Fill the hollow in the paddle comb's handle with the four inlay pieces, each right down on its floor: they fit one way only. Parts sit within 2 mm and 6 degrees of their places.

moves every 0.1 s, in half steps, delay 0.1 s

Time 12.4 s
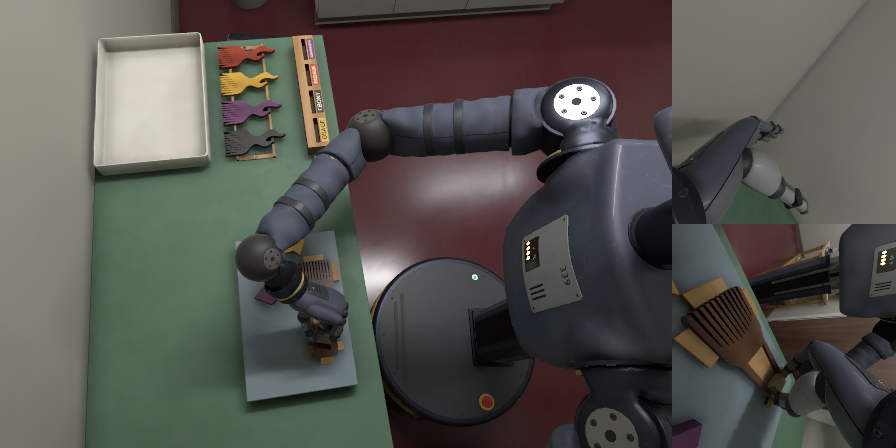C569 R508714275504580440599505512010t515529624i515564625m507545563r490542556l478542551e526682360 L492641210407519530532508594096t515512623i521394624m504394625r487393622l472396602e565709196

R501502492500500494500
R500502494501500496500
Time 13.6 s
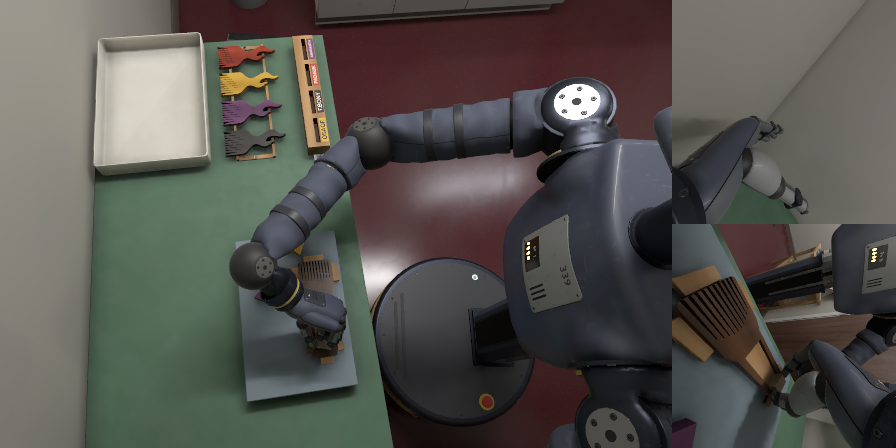C569 R509714273508580441599500512012t515528625i515565625m507545563r490542556l478542551e526682357 L492641210407519530532508594096t515512623i521394624m504394625r487393622l472396602e565709196

Rt500496500i500504500
Rt500489500i500513500m500500502r500500503l500498504
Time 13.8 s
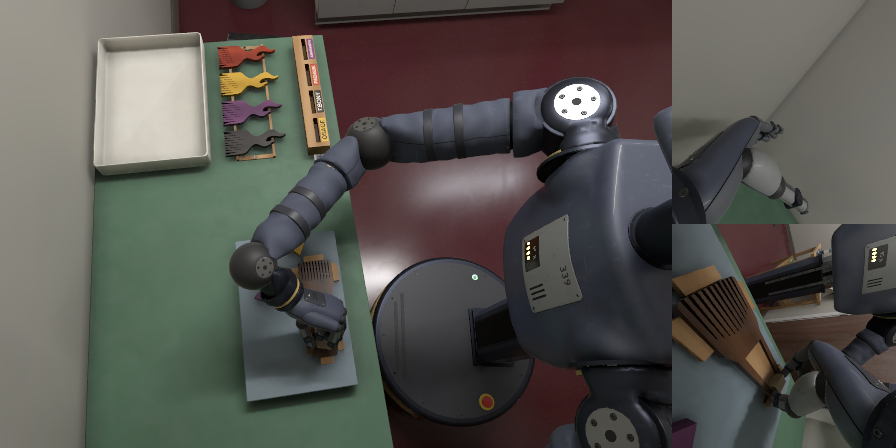C569 R509714273508580441599500512014t515526625i515566625m507545563r490542556l478542551e526682357 L492641210407519530532508594096t515512623i521394624m504394625r487393622l472396602e565709196

Rt500489500i500516500m500500506r500499503l500499503
Ri501516500r500499507l501498506
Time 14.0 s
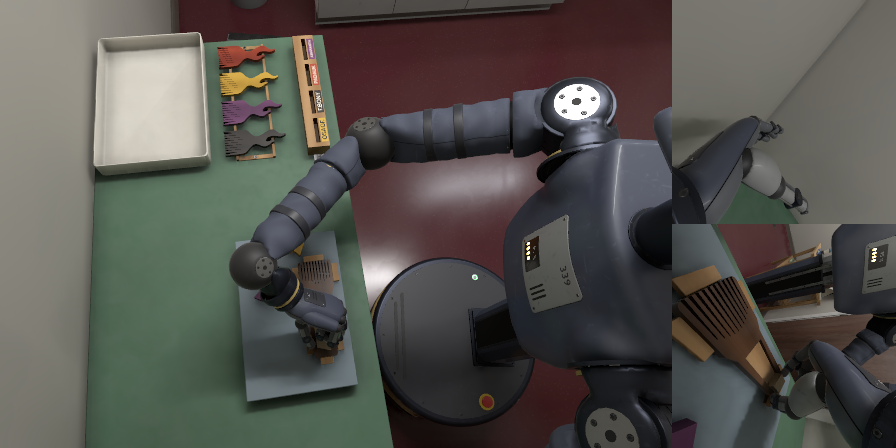C569 R509714273508580441599500512019t515523625i515570625m507545564r490542557l478541552e526682357 L492641210407519530532508594096t515512623i521394624m504394625r487393622l472396602e565709196

R500498500i500503500m500500506
R499478502i500498500m500499505l501499504
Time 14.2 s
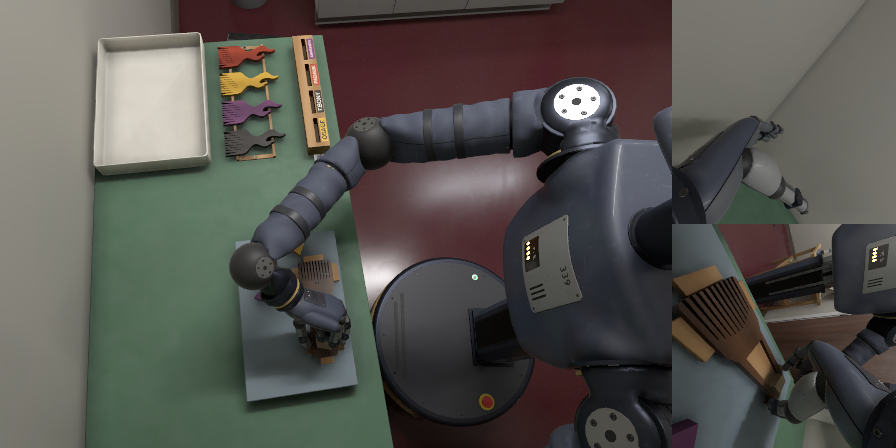C569 R509714273508580441599500512032t515516625i515582625m507544568r490541560l478540555e526682357 L492641210407519530532508594096t515512623i521394624m504394625r487393622l472396602e565709196

R496456507i500496500m500499504r500500502
R477450530500498500500m500499503r500500502l500500502e485460518
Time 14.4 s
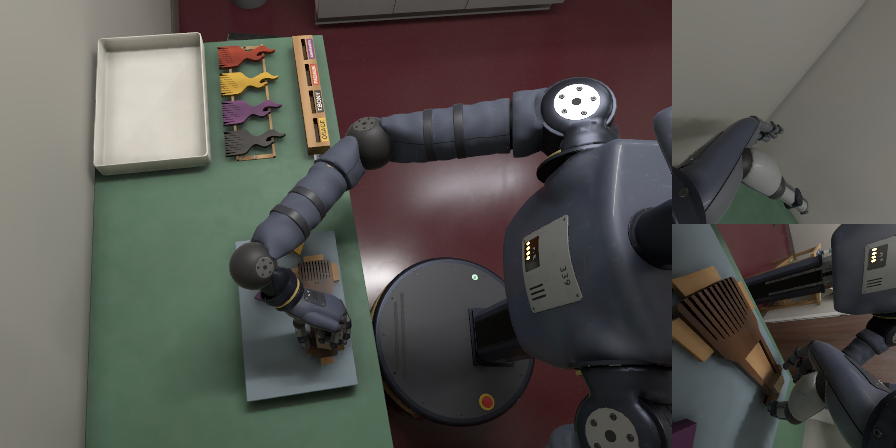C569 R509713273508580441599500512033t515515625i515581625m507544571r490540563l479539558e526681357 L492641210407519530532508594096t515512623i521394624m504394625r487393622l472396602e565709196

R458454555i500499500r500500502e485446533
R442470575500498500500e488452534
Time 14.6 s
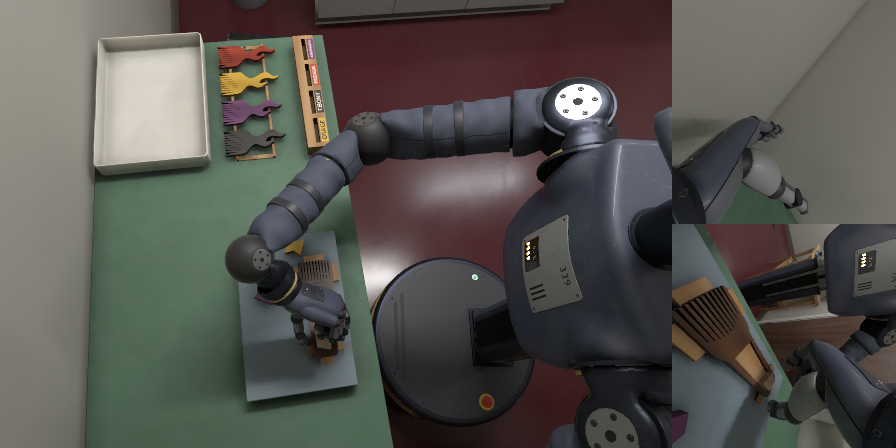C569 R507707275508580441599500513032t515514625i515580625m507543574r490540565l479539559e524677358 L492641210406519530532508594096t515512623i521394624m504394625r487393622l472396602e565709196

R438488582e492456531
R437500584e493464525
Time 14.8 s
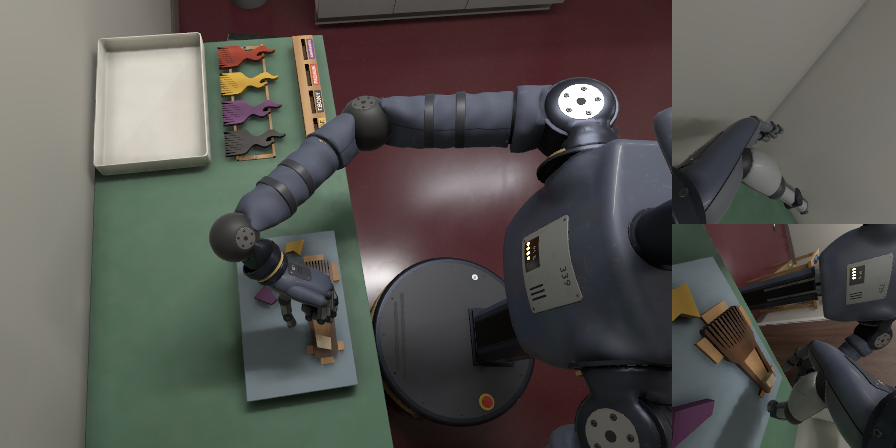C569 R501704283508580441599500514032t515514625i515579625m507543574r490540566l478539560e523672362 L492641210407519530532508594096t515512623i521394624m504394625r487393622l472396602e565709196

R435500584502498501500e497472514
R437506584e496480501
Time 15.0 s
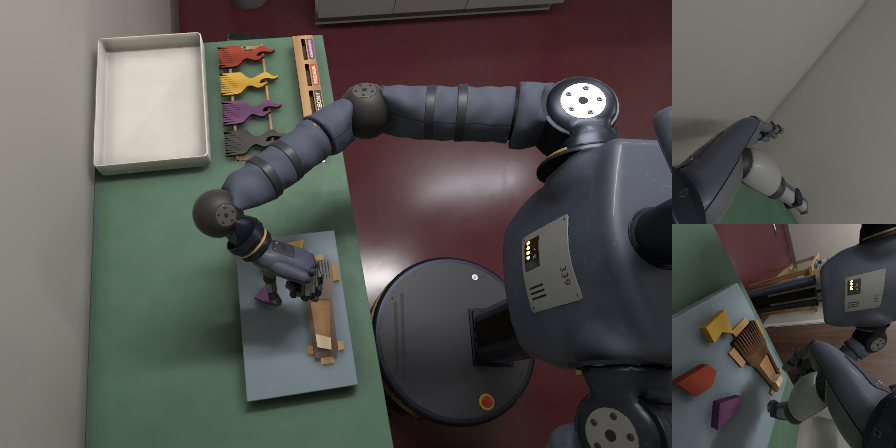C569 R494704292508580441599500514032t515514625i515579625m507543574r490540566l478539560e523668365 L492641210407519530532508594096t515512623i521394624m504394625r487393622l472396602e565709196

R441516579502498501500e496482492
R454528560
